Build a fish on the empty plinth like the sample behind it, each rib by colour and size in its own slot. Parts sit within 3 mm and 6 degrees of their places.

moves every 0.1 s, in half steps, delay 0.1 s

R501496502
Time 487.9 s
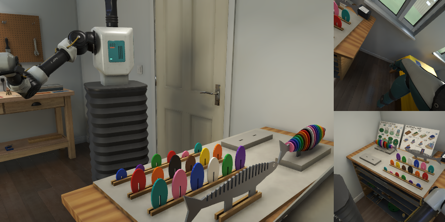C512 R364554445500600500538500407096t515488623i521606624m504606625r487607622l472604602e344532542

E492501
E473503
E444507
R502496503 E412510
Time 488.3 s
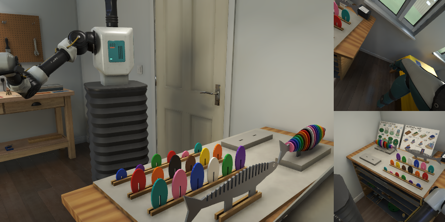C512 R364554445500600500538500407096t515488623i521606624m504606625r487607622l472604602e344532542

E383514
E361516
E346518
E340519
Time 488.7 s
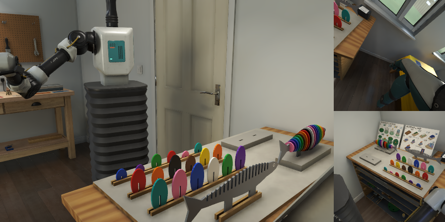C512 R364554445500600500538500407096t515488623i521606624m504606625r487607622l472604602e344532542

E343519
E355517
E377514
E406511
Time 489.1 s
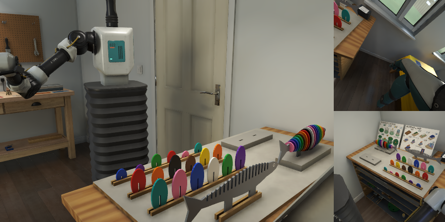C512 R364554445500600500538500407096t515488623i521606624m504606625r487607622l472604602e344532542

E440507
hold
hold
hold
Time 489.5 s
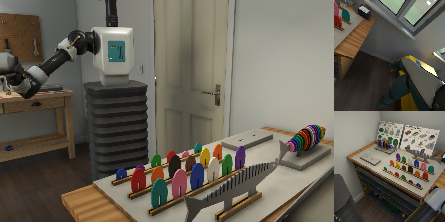C512 R364554445500600500538500407096t515488623i521606624m504606625r487607622l472604602e344532542

hold
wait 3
R501502502e498504501
R501518502e498520501
R503536503e498538501
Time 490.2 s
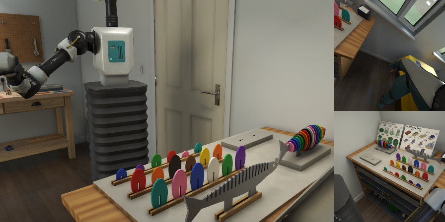C512 R363554445500600500538500407096t515488623i521606624m504606625r487607622l472604602e344533542

R503546503e498548501
R501542502e496544500
R501530502e495536498
R501514502e495520498
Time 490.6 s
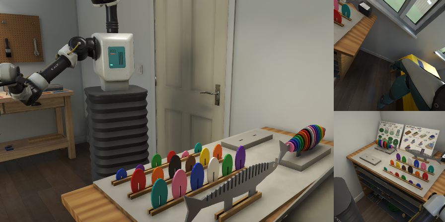C512 R364565445500600500538500407096t515488623i521606624m504606625r487607622l472604602e343543542

hold
hold
hold
hold
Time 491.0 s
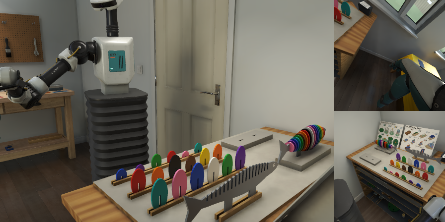C512 R364565445500600500538500407096t515488623i521606624m504606625r487607622l472604602e343543542

R502498504
B500500501
B501500505
B502500513
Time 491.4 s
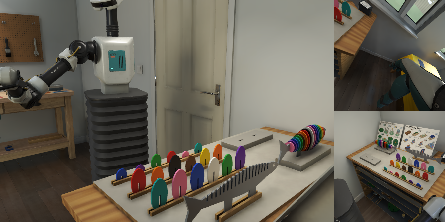C512 R364566445500600500538500408096t515488623i521606624m504606625r487607622l472604602e343543542

B503500522
B504501531
B505501539
B505501547
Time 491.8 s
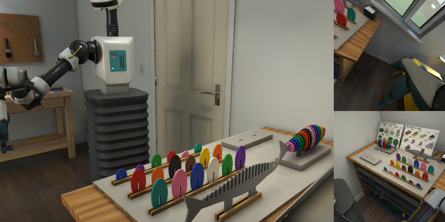C512 R380566439500600500546500411096t515488623i521606624m504606625r487607622l472604602e351543533

B506501553
B507501560
B508501566
B509501572
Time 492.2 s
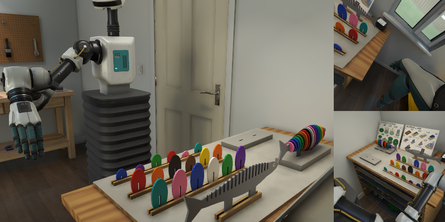C512 R412566430500600500561500421096t515488623i521606624m504606625r487607622l472604602e367543518

B510501575
B510501580
B510502582
B510502583
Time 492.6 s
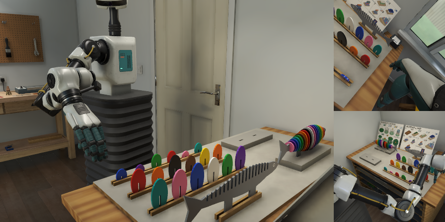C512 R457566427500600500577500437096t515488623i521606624m504606625r487607622l472604602e393543503

B510502585
B510501585
B510501583
B511502582
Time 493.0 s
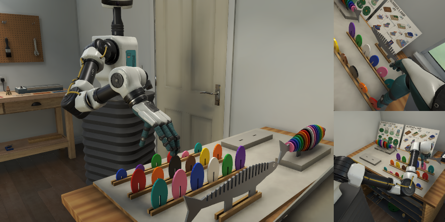C512 R505566436500600500591500458096t515488623i521606624m504606625r487607622l472604602e424543493

B510502579
B509501574
B508501571
B508501566
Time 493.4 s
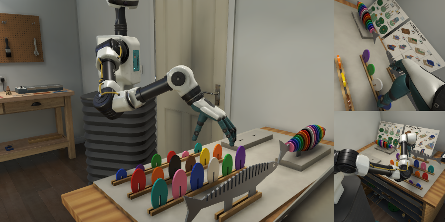C512 R545566454500600500598500479096t515488623i521606624m504606625r487607622l472604602e453543491

B507501559
B507501554
B506501546
B505501538
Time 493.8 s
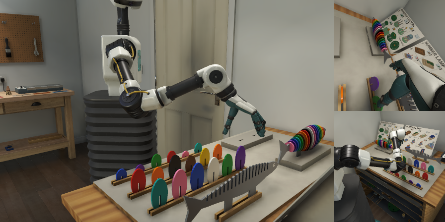C512 R571566472500600500600500495096t515488623i521606624m504606625r487607622l472604602e474543494

B504500530
B503500522
B501500513
hold
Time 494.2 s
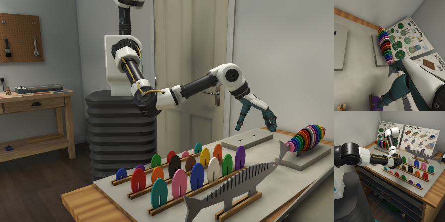C512 R581566481500600500600500502096t515488623i521606624m504606625r487607622l472604602e483543496

hold
hold
hold
hold
